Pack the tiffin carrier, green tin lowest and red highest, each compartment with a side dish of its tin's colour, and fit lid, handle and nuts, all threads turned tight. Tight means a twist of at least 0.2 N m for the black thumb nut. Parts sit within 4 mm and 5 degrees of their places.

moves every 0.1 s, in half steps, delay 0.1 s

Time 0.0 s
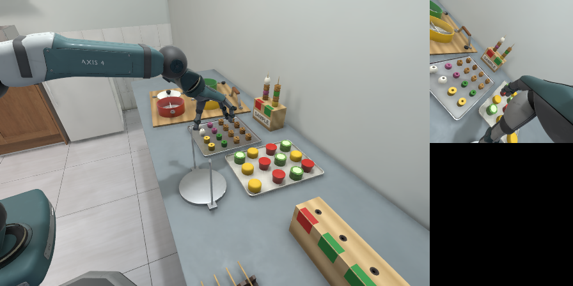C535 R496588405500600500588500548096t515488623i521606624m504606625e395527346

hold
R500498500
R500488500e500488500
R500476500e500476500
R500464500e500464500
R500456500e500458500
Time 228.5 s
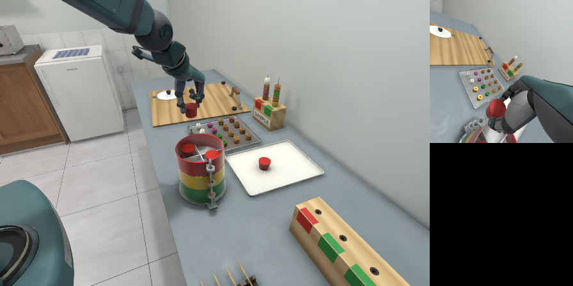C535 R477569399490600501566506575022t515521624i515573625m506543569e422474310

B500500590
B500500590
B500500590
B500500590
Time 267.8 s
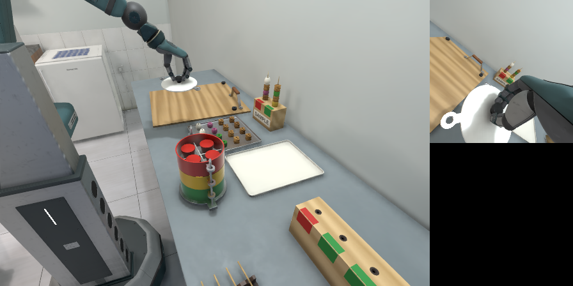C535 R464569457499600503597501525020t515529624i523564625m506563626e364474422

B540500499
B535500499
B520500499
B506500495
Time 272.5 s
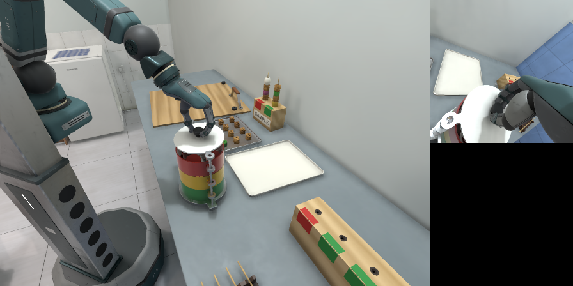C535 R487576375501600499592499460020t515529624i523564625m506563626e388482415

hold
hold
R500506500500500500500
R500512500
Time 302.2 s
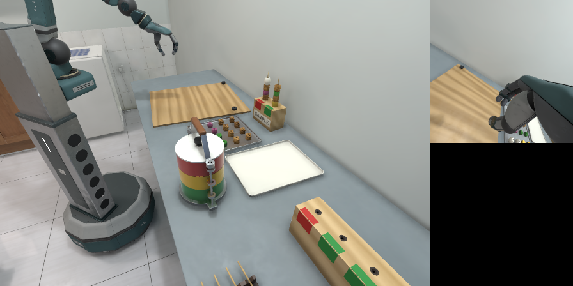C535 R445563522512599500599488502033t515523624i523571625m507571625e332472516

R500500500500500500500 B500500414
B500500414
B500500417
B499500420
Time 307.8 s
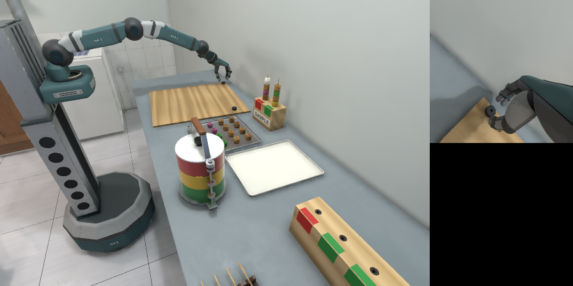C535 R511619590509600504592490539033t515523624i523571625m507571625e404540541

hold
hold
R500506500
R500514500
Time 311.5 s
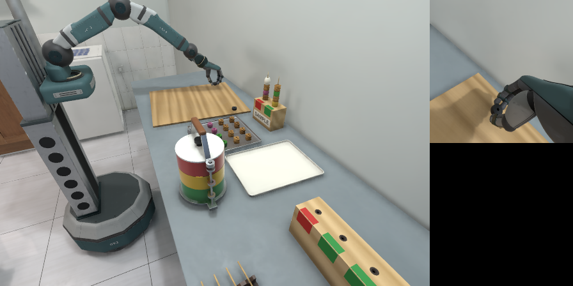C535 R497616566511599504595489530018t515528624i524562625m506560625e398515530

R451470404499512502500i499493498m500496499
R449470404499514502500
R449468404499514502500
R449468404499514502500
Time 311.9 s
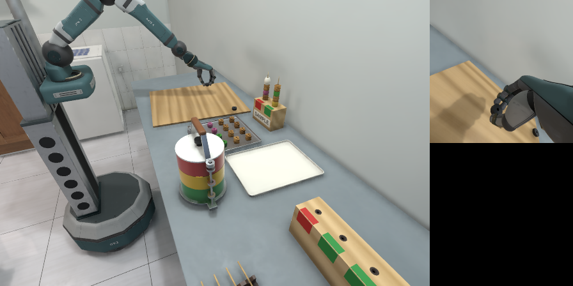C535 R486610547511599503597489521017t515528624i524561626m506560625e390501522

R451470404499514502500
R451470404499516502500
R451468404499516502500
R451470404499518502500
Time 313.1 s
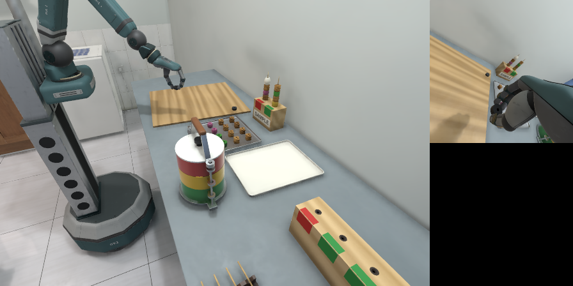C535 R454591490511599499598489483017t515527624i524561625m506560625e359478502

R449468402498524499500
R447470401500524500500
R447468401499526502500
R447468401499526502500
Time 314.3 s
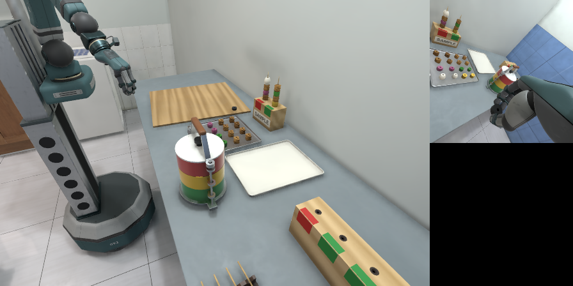C535 R421571433508599494575490435017t515527624i524561625m506560625e337473499

R461478428498518499500
R472484449498512499500
R482490468499506502500
R489494483
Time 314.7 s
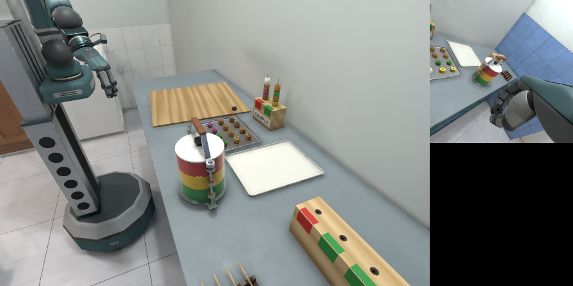C535 R414567419508599493567489426017t515527624i524561625m506560625e336473497

hold
hold
hold
hold
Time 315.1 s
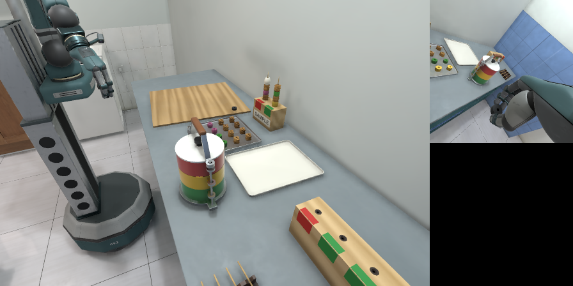C535 R412566417506599492566490426017t515527624i524561625m506560625e336473497

B500500503
B500500510
B500500518
B500500525
R502500501 B500500532
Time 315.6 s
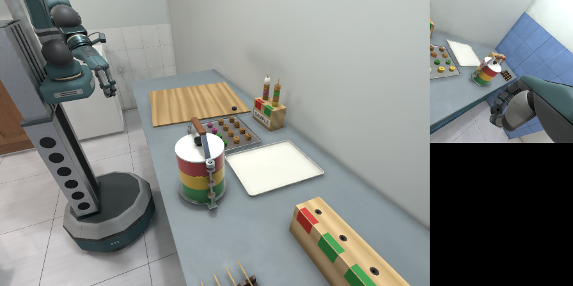C535 R414566419507599492568490427017t515527624i524561625m506560625e337473498

B500500539
B500500545
B500500551
B500500557
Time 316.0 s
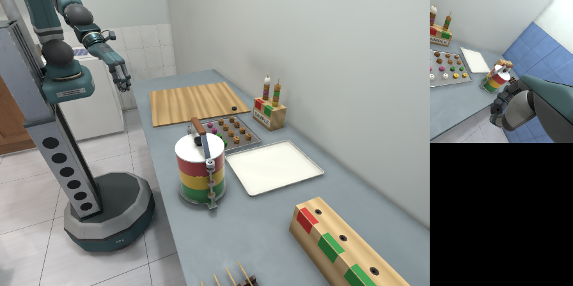C535 R423566430508599493575490435017t515527624i524561625m506560625e337473500

R499500502 B500500562
B500500567
B500500572
R502500501 B500500576
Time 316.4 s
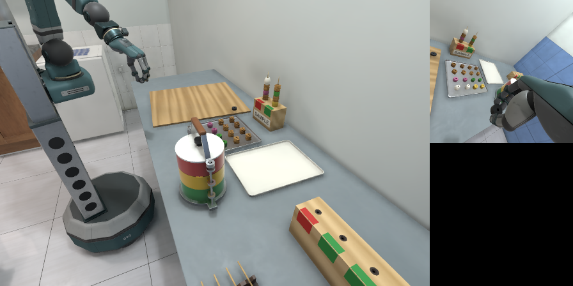C535 R434566451509599495586490449017t515527624i524561625m506560625e337473504

B500500579
B500500582
B500500585
B500500586
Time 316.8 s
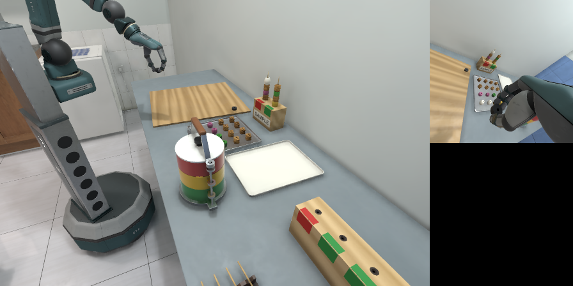C535 R442566480510599497595490470017t515527624i524561625m506560625e336473510

B500500588
B500500588
B500500589
B500500587
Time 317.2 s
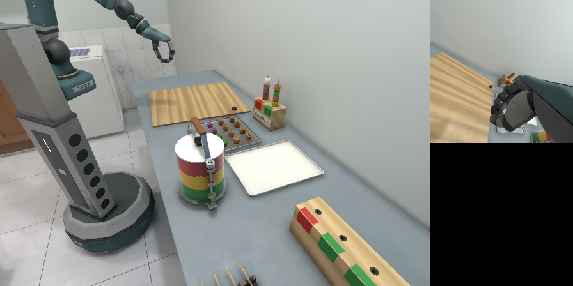C535 R444566513510599499599490495017t515527624i524561625m506560625e333473515

B500500586
B500500584
B500500582
B500500579
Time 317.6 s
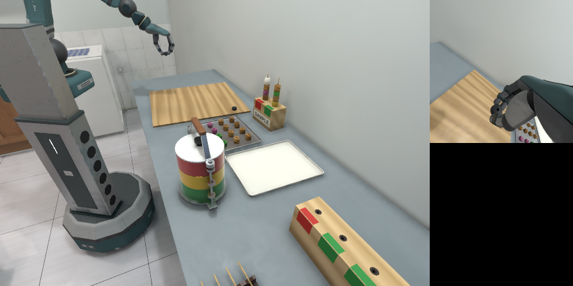C535 R437566545510599502597490520017t515527624i524561625m506560625e329473520

B500500575
B500500571
B500500566
B500500561
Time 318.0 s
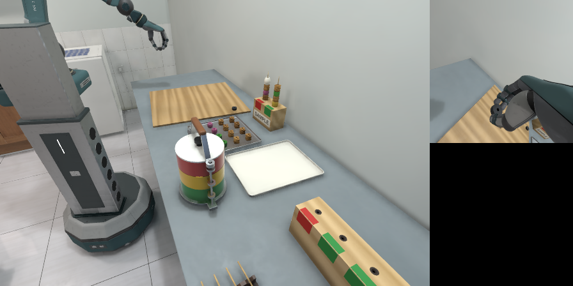C535 R424566571509599504591490541017t515527624i524561625m506560625e325473523

R500500500 B500500555
B500500550
B500500544
R500500500 B500500537
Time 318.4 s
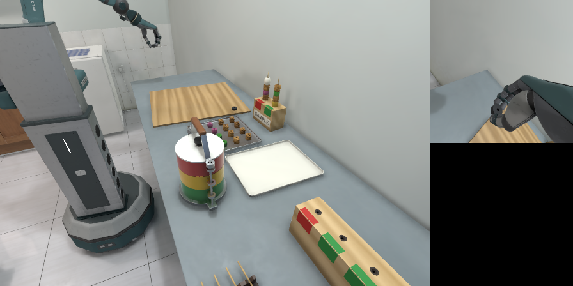C535 R412566588509599505583490555017t515527624i524561625m506560625e321473524

B500500530
B500500523
R500500500 B500500516
R501500498 B500500508
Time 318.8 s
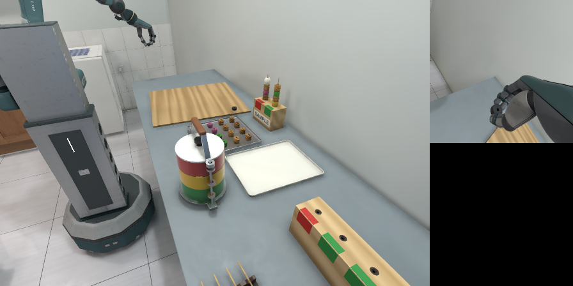C535 R403566597508599506577490563017t515527624i524561625m506560625e319473525

B499500502
B495500499
B490500499
B483500499
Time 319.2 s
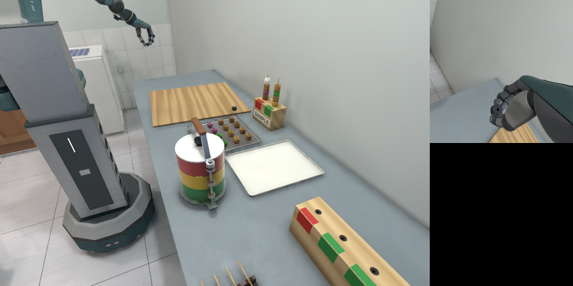C535 R402566598508599506577490564017t515527624i524561625m506560625e319473524

B477500498
B471500498
B466500498
B461500498
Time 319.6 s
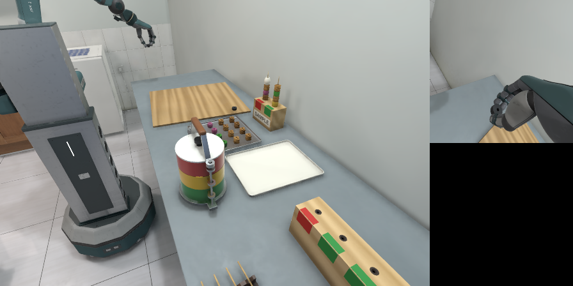C535 R405566589508599506577490563017t515527624i524561625m506560625e322473516

B456500497
B451500497
B447500497
B443500497
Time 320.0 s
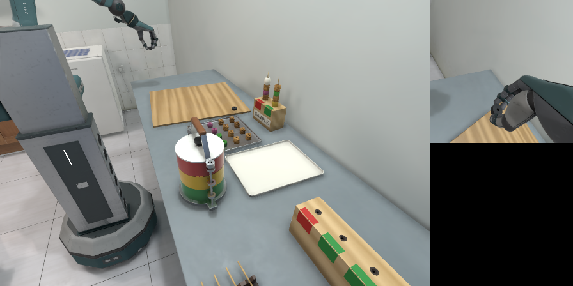C535 R412566572508599506577490563017t515527624i524561625m506560625e329473499

B438500496
B435500496
B432500496
B430500496
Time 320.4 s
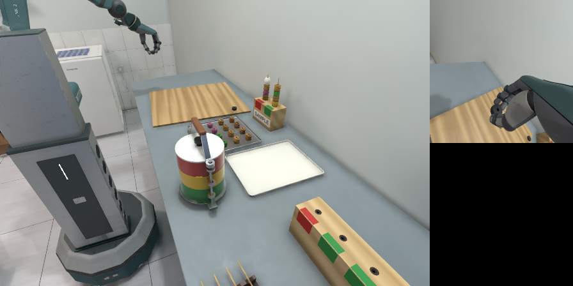C535 R421566547508599506578490562017t515527624i524561625m506560625e337473475

B427500496
B426500496
B424500496
B423500495
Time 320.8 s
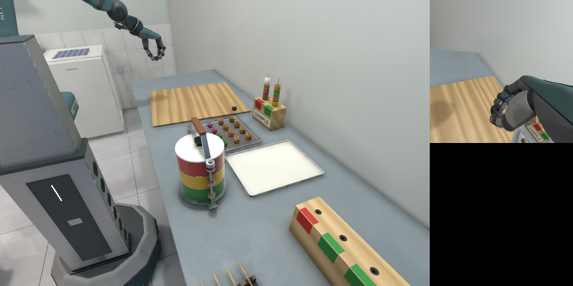C535 R432566518508599506578490561017t515527624i524561625m506560625e347473447

B422500495
B423500495
B423500496
B424500496
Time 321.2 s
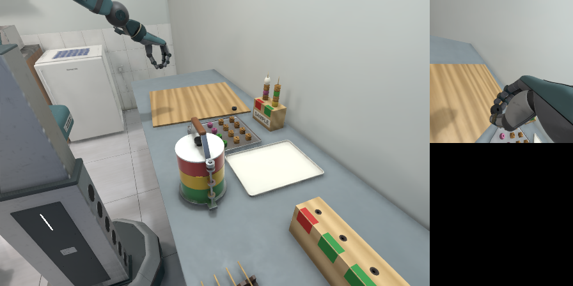C535 R443566486508599506579490560017t515527624i524561625m506560625e357473416

B425500496
B428501495
B429501496
B432500497
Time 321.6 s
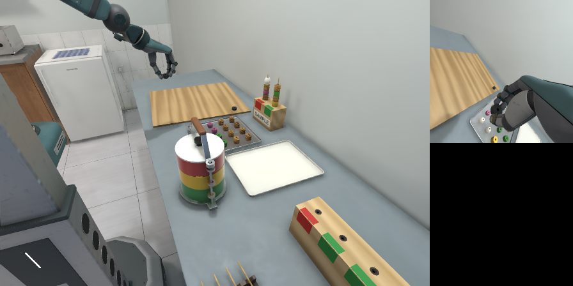C535 R454566455508599506580490559017t515527624i524561625m506560625e367473386

B435500499
B439500497
B443500497
B447500497
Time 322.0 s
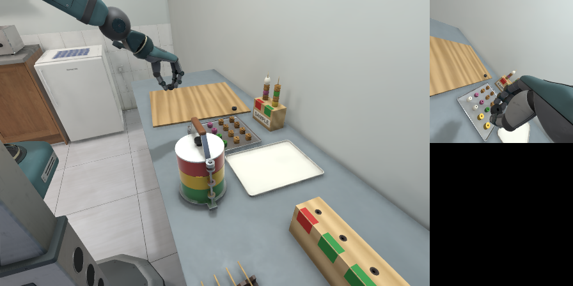C535 R463566428508599506580490559017t515527624i524561625m506560625e375473360

B451500497
B456500497
B461500498
B466500498
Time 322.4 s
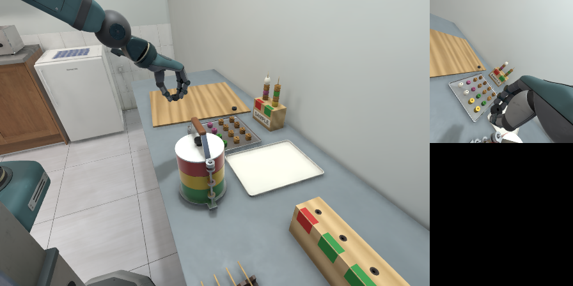C535 R469566407508599506581490558017t515527624i524561625m506560625e381473340

B472500498
B478500499
B483500499
B489500500
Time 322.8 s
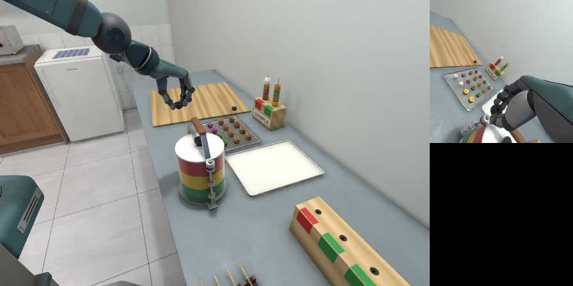C535 R473566394508599506581490558017t515527624i524561625m506560625e385473328

B495500500
hold
hold
R507512503 B500500500
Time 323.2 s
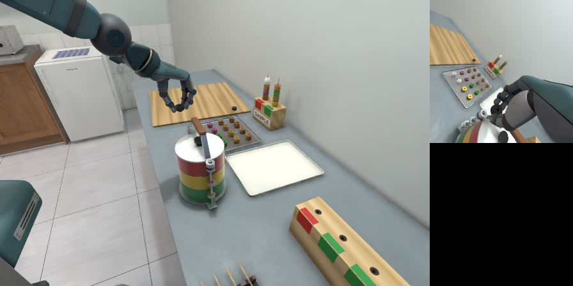C535 R474566392508599506581490557017t515527624i524561625m506560625e386473325

R515526506
R522542508500502500500
R525550512
R522542508
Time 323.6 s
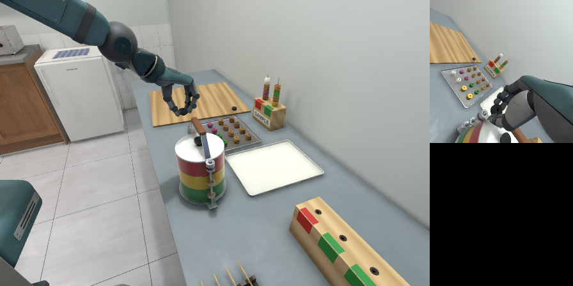C535 R477571393508599506581490557017t515527624i524561625m506560625e390474328

R515526506
R507512503
hold
hold
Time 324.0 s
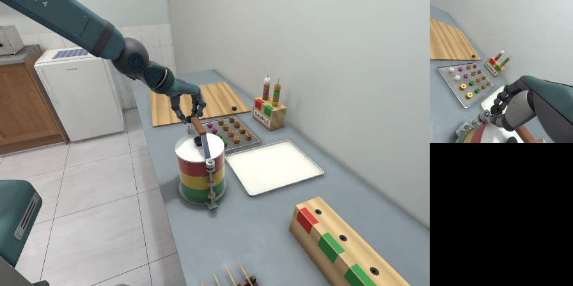C535 R480577394508599505582490557017t515527624i524561625m506560625e396476332

hold
R500504500502502501500
R499510502501502503500
R499514504
R499514504499500502500
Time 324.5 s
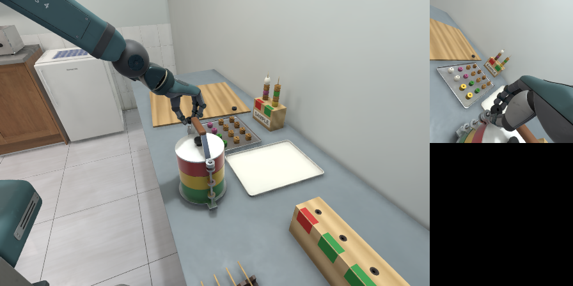C535 R480578394508600506582490556017t515527624i524561625m506560625e396476332

R499512502499500502500
R499510502
R500510500
R500510500
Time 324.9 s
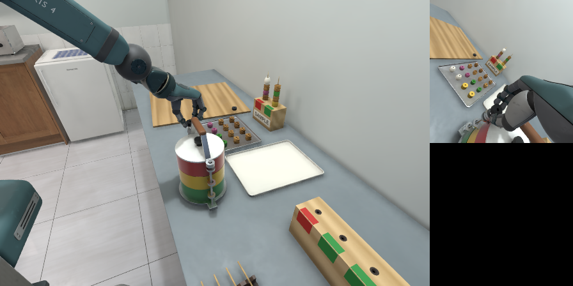C535 R480581395507600506582491556017t515527624i524561625m506560625e398477333

R500508500
hold
R500502500
hold
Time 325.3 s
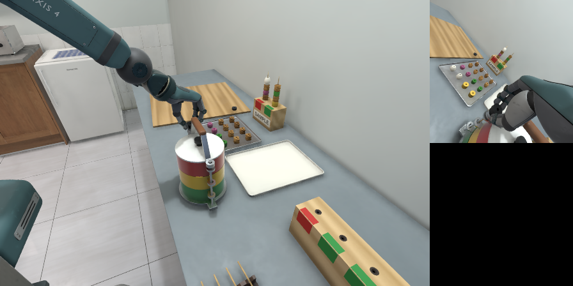C535 R480583395507600506582491556017t515528624i524561626m506560625e399477334

hold
Rt501508498i498495498m500497499
Rt500503500i499498500m500499500
Rt500499500i500501500m500501500
Rt500497500i501503500m500503500
Rt500495500i500505500m500505500
Rt500493500i500510500m500511500
Rt500497500i500507500m500509500
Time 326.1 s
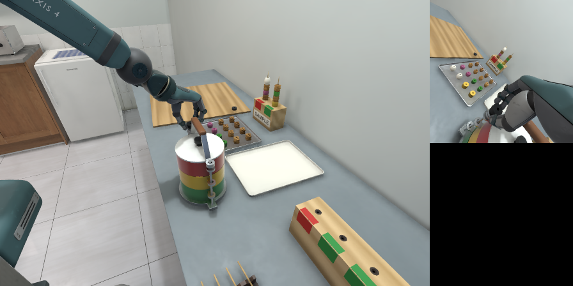C535 R480583395507600506582491556024t515525624i524564626m506563625e399477334

Rt501500500m500505500
Rt500502500
Ri499500500
R500498500
R500488500
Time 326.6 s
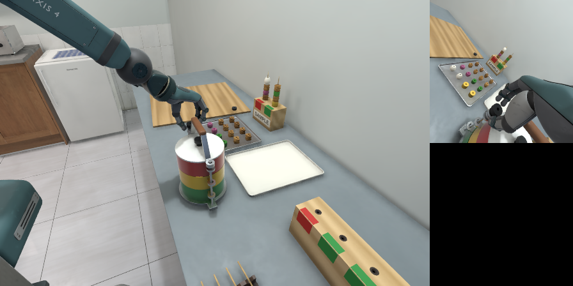C535 R480583395507600506582491556033t515523624i524571626m506571625e399477334

R500478500
R500476506497498501500
R501480515496496505500
R501488530493494506500
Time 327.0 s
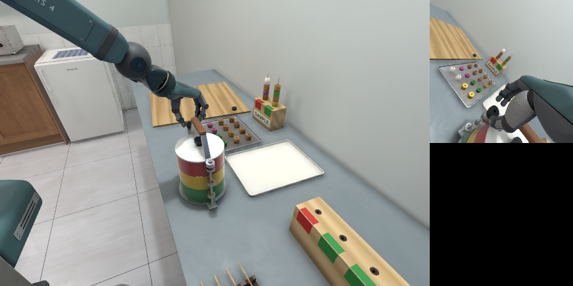C535 R480579395506600505582492556033t515523624i523571626m506571625e397476333

R500498539493492508500
R501512532493494508500
R501522520496496505500
R500526511
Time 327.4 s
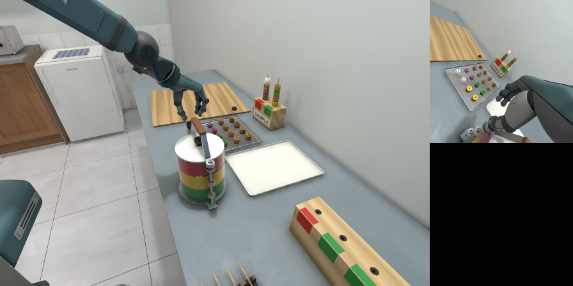C535 R480579401501600501580499560033t515523624i523571626m506571625e400478336

R501520503500500500500
R505512491500504500500
R513504483
R518500492500504500500
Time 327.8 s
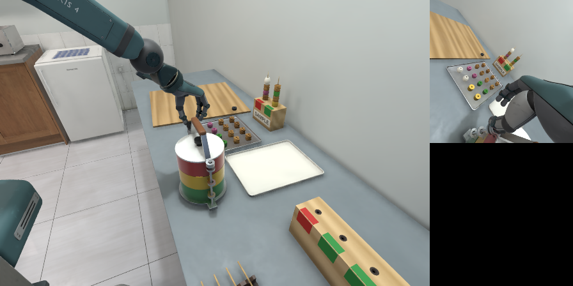C535 R481583402500600500580500560033t515523624i523571626m506571625e403479338

R519500505
R527500508
R531500503500502500500t494503499
R530498490501504498500t492504499
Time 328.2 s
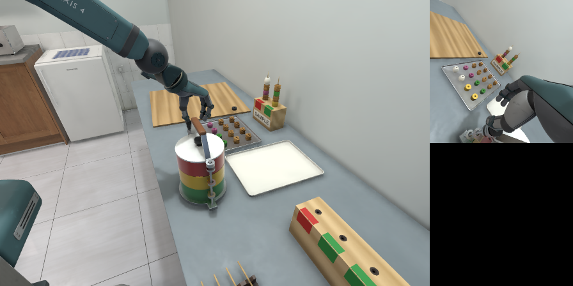C535 R484583402500600500581500559036t521520625i523571626m506571625e405480339

R523498479501506498500t490504499
R511498470t488502500
R503500469498504499500t488499500
R510500478t487497500
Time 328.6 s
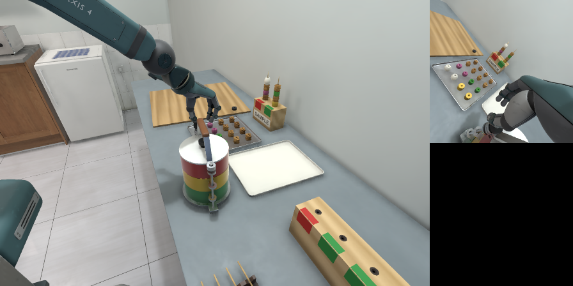C535 R489583399500600500583500556029t520527624i523571626m506571625e406481338

R520500497t487495500
R510500531500494500500
R484500558500488500500t489496499
R448500540500488500500
